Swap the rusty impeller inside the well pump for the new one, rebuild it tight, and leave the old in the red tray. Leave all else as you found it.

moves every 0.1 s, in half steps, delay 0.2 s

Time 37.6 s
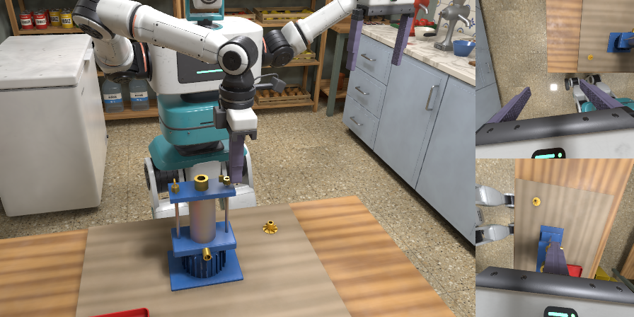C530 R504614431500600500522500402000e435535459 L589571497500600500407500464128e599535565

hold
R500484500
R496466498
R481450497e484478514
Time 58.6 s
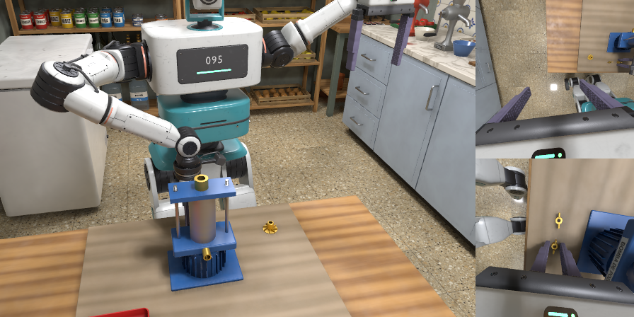C530 R473675462500600500522500402027e412569445 L589571497500600500407500464128e599535565

R505402487
R508398479e478448518
R511398474e484450519
R512398472e486456518
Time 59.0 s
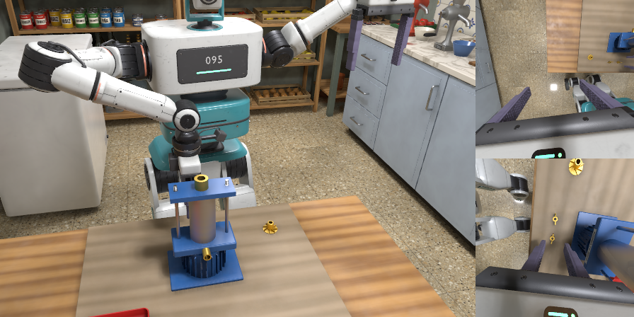C530 R474655460500600500522500402048e407559448 L589571497500600500407500464128e599535565

R509398473e488460519
R509398473e493462519
R510400471e498466517
R510400471e504466515
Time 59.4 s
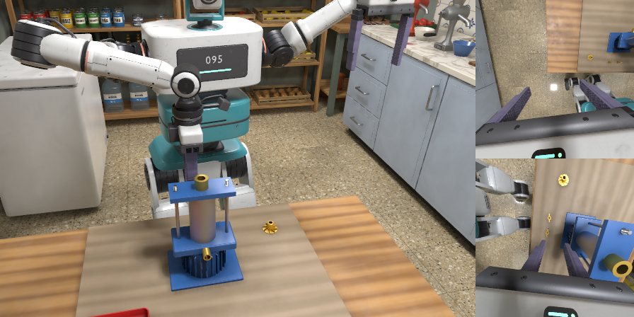C530 R476632454500600500522500402048e403549453 L589571497500600500407500464128e599535565

R511398474e508466515
R511398474e512468515
R512402468e521470513
R515408458e529472510
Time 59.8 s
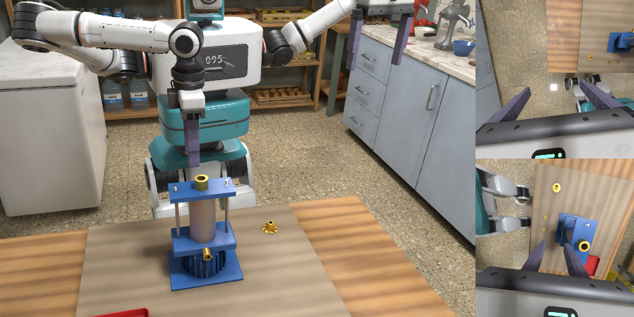C530 R478609448500600500522500402048e403542456 L589571497500600500407500464128e599535565

R522436444e538484501
R528484427500500500500e546504489
R524536431
R513580462
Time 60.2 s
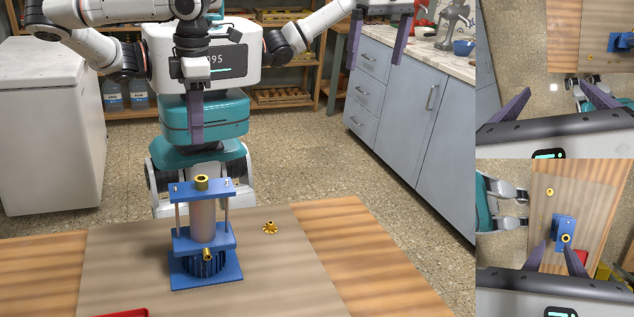C530 R482593437500600500522500402048e410536458 L589571497500600500407500464128e599535565

R504596488
R499590497
R500570500
R500546500
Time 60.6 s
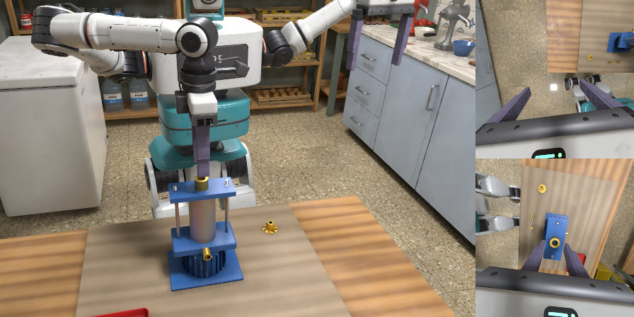C530 R485609430500600500522501402048e414543453 L589571497500600500407500464128e599535565

R500524500
hold
R500502500
R500500500500500500460
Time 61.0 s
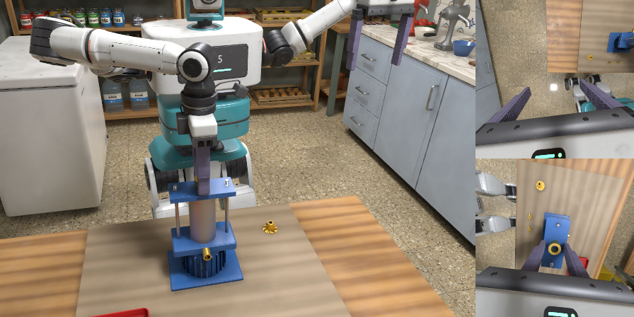C530 R485618430500600500522500402048e413547451 L589571497500600500407500464128e599535565

R499500502500500500460
R500500500500500500460
hold
R500500500
hold
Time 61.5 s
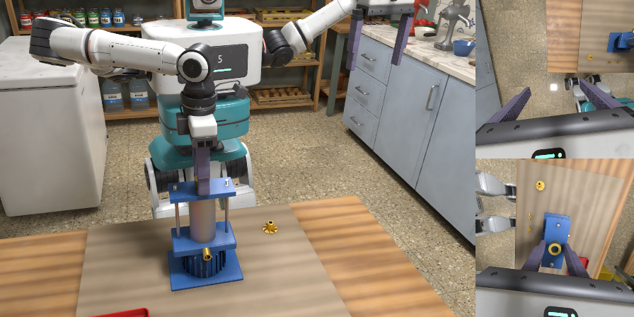C530 R485618430500600500522500402048e413547451 L589571497500600500407500464128e599535565

hold
R500500500500500500471
hold
hold
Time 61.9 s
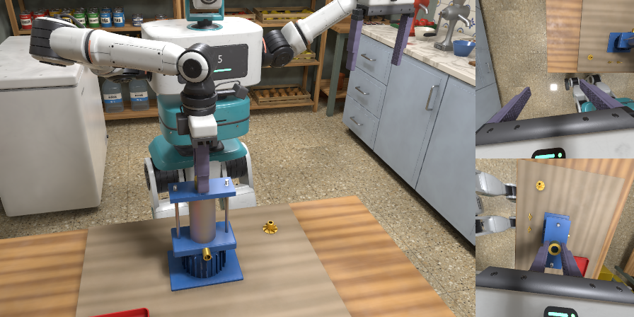C530 R485618430500600500522500402029e413547451 L589571497500600500407500464128e599535565

R500478500e501484507
R500456500
R500440500
R496434503
R475434510
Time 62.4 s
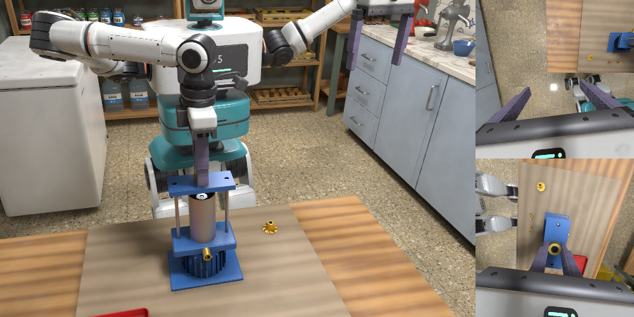C530 R485612430500600500522500402029e413545452 L589571497500600500407500464128e599535565

R451446518
R431486526
R420526529
R423556528e419526515
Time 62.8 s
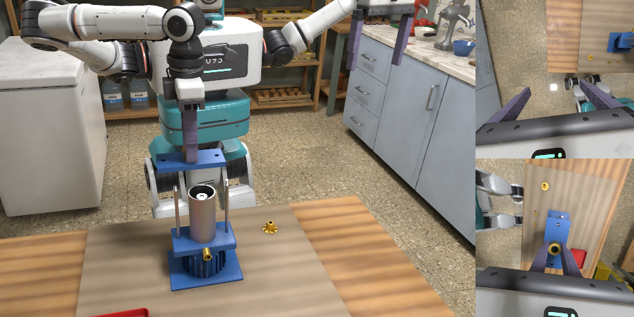C530 R477600433500600500522500402029e408541456 L589571497500600500407500464128e599535565

R430568527e427532515
R435572527e432538515
R434572525e436542517
R434572525e436544521
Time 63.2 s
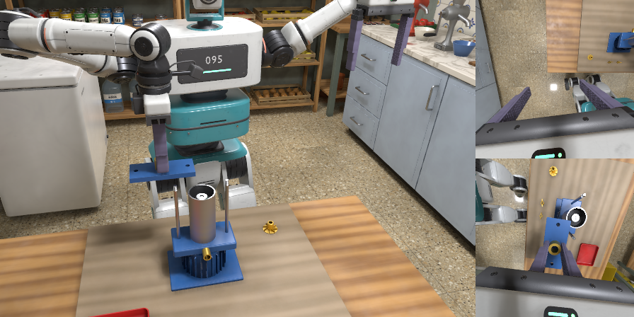C530 R461613439500600499522499402029e390546459 L589571497500600500407500464128e599535565

R434572525e437546527
R434572525e440548530
R433572527e440550535 Le504504497
R435572527
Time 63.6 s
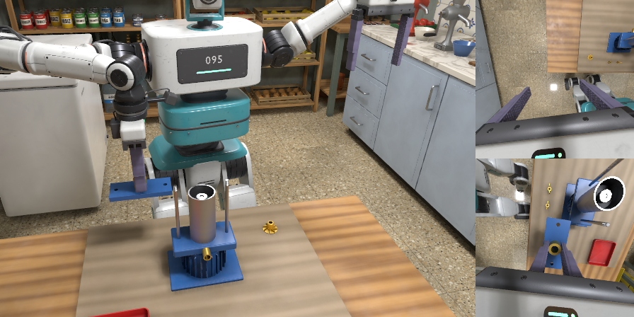C530 R446630445500600500522500402029e376556464 L589571497500600500407500464128e599535565

R436574524
R448580519
R461586514
R480586508
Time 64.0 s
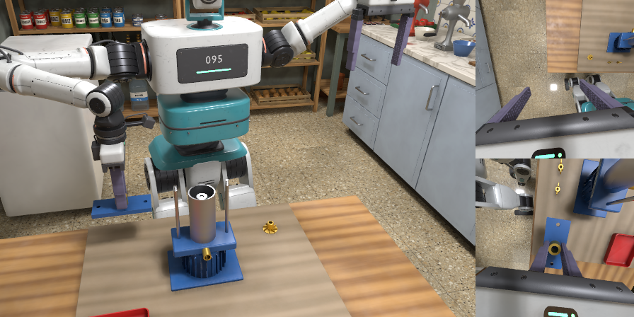C530 R432647450500600500522500402029e363568473 L589571497500600500407500464128e600535564

R495580502e505528489
R500568500
R502552501
R502534501
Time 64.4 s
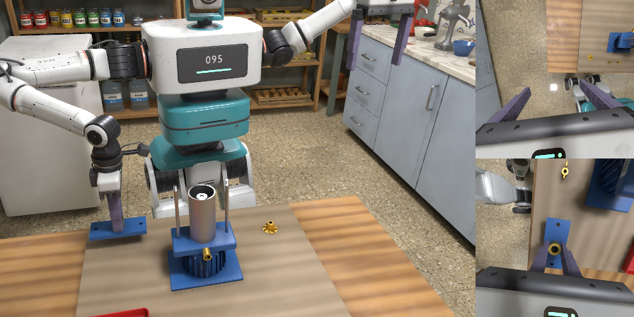C530 R429666452500600500522500402029e360576475 L589571497500600500407500464128e600535564

R499520502
R500508500
hold
hold
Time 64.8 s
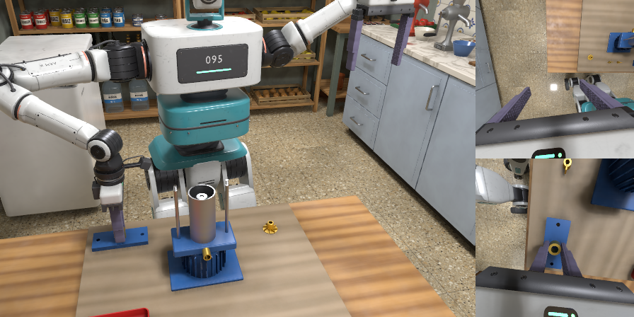C530 R429673452500600500522500402029e362578473 L589571497500600500407500464128e600535564

hold
R500500500500500500511
hold
hold
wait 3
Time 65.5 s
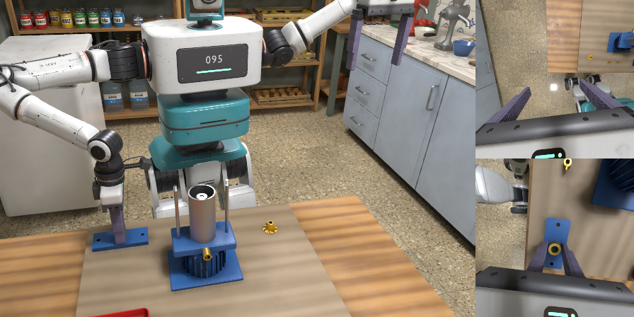C530 R429673452500600500522500402040e362578473 L589571497500600500407500464128e600535564

R500496500
R500472500
R500446500
R500430500
R503424499500500500540
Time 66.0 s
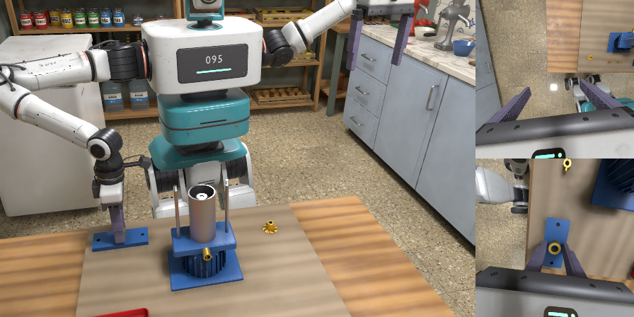C530 R429671452500600500522500402040e362577474 L589571497500600500407500464128e600535564

R512418495
R525414490
R544418484e534458463
R558424478e549450451
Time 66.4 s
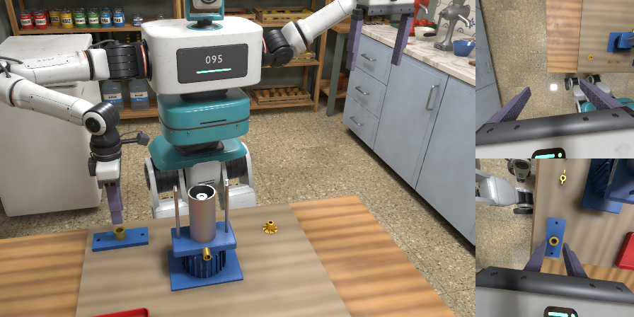C530 R430654451500600500522500402053e360575476 L589571497500600500407500464128e600535564

R565426474
R566428475
R565428477
R566428475
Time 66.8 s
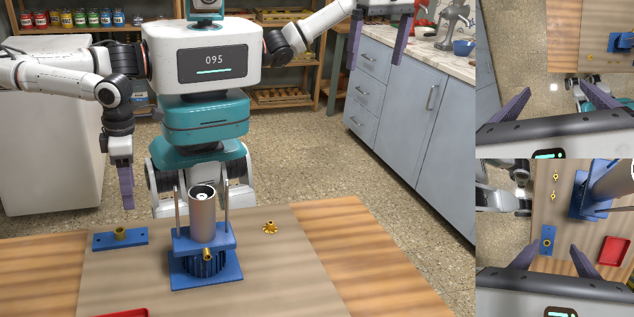C530 R441637447500600500522500402080e369565467 L589571497500600500407500464128e600535564

R565428474
R564428476
R564428476e567454482
R566428475e570454486
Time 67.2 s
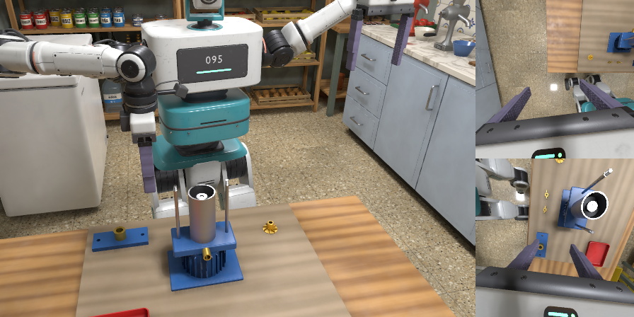C530 R456620441500600500522500402080e383556459 L589571497500600500407500464128e600535564

R570434473e573462488
R573448472e580470489
R575482471
R573520472
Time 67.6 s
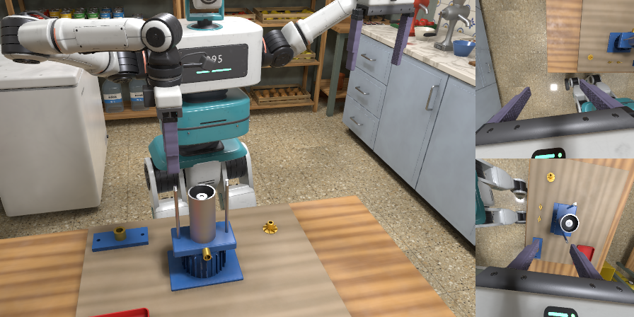C530 R470605435500600500522500402080e399547455 L589571497500600500407500464128e600535564

R546562481
R517588493
R500596500
R498588499
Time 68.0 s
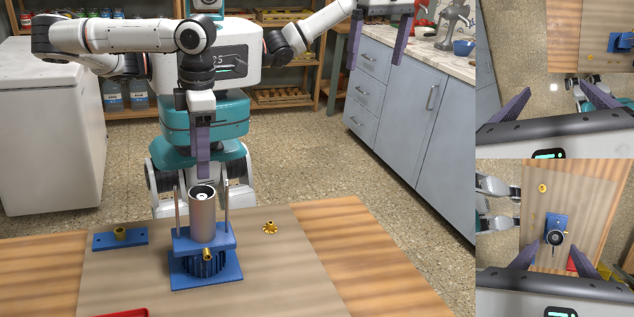C530 R485608430499600501522501402080e413547451 L590571497500600500407500464128e600535564

R500564500
R500538500e497510496
R497516501
R500504500
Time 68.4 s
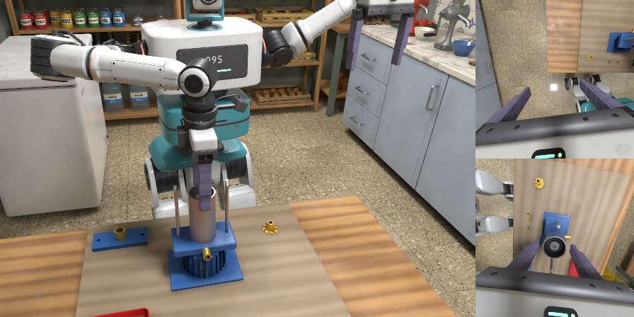C530 R485626430500600500522500402080e412555449 L589571497500600500407500464128e600536564

R500500500
R500500500500500500460
R500498500500500500460
R500498500500500500460
hold
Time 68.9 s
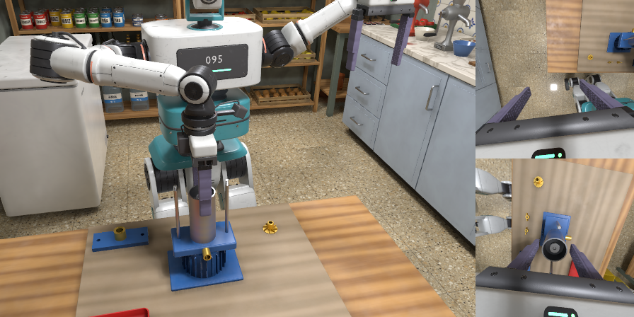C530 R485628430500600500522500402080e412555448 L589571497500600500407500464128e600535564

R500500500500500500460
R500500500500500500490
R500500500500500500490
R500500500500500500490
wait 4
R500472500
R500444500
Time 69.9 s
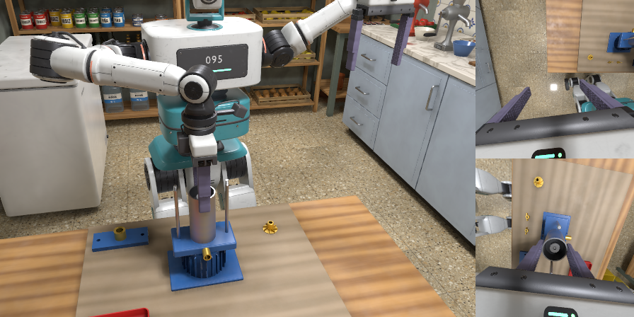C530 R485628430500600500522500402059e412555448 L589571497500600500407500464128e600535564

R503422499
R500414500
R500414500
R502416501
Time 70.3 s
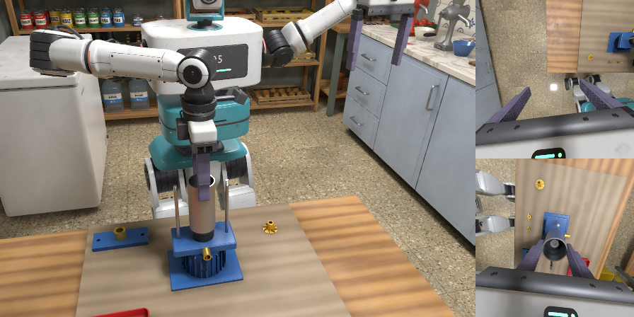C530 R485618430500600500522500402059e412552450 L589571497500600500407500464128e600535564

R502418501e510464516
R497420496e512464517
R488428474e512474513
R477442448
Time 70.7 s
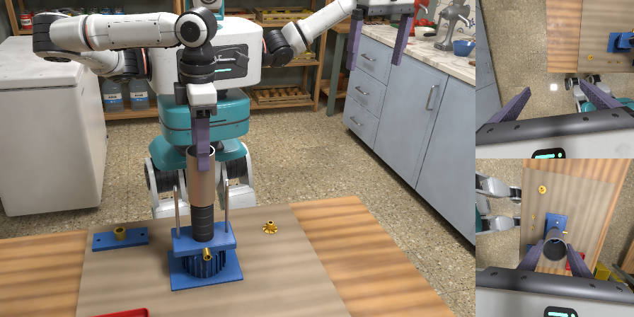C530 R485600430500600500522500402059e414544453 L589571497500600500407500464128e600535564

R461480431
R448518429
R438552455
R434570489
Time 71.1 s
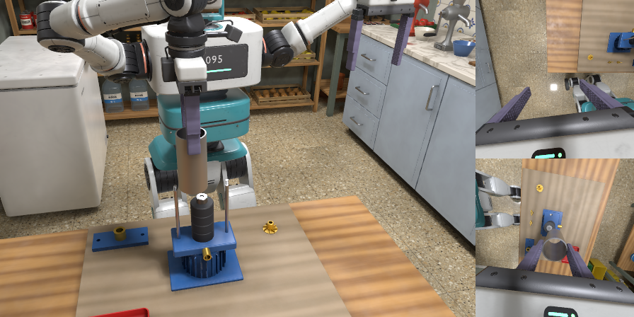C530 R480589420500600500522500403059e415542454 L589571497500600500407500464128e600535564

R434580507
R434582511
R434582511e429536511
R434580511e434534516
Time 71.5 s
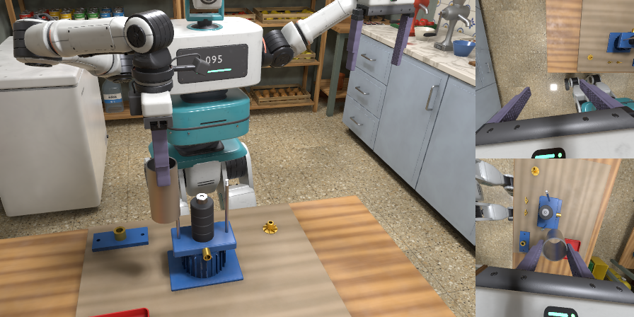C530 R465604415500600499522499402059e402550453 L589571497500600500407500464128e600535564

R434578511e440536517
R435580510e441540519
R435582510502502501500e444538523
R438580511
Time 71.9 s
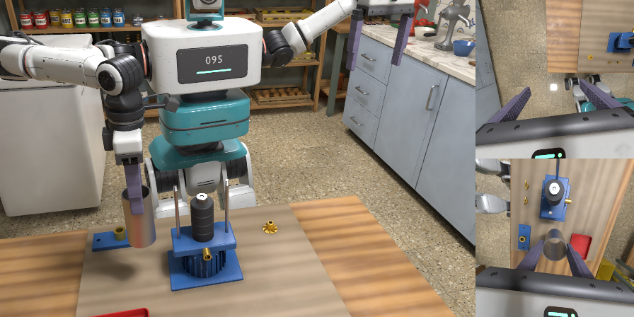C530 R451622417500600499522499402059e386558456 L589571497500600500407500464128e600535564

R450584510
R465586507
R483568503
R495546502
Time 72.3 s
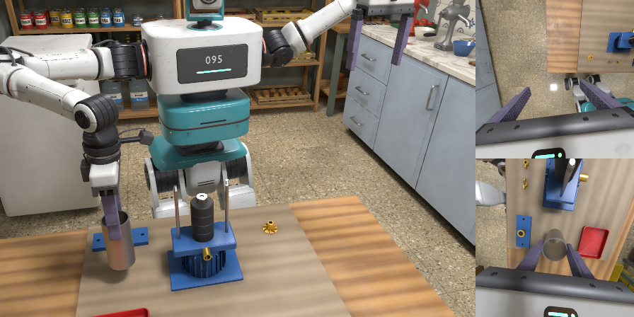C530 R438642420500600500521500402059e375567461 L589571497500600500407500464128e600535564

R500522500
hold
hold
hold
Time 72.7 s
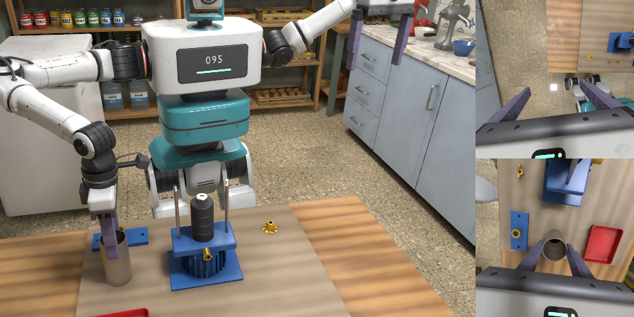C530 R435653420500600500521500402059e374571461 L589571497500600500407500464128e600535564

R500500500500500500511
hold
hold
hold
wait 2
